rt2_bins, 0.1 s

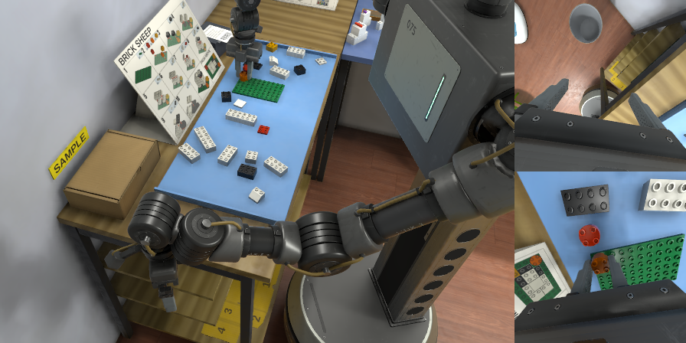R 352 -615 35, 0 0 -100, -88 47 0, 29. L 636 165 113, 0 0 -100, 0 -100 0, 110. Base. Camera 561 614 927, -14 -65 -75, -98 18 3

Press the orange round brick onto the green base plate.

0 128 128 128 128 128 128 255 128 128 128 128 128 128 0 128 128 128
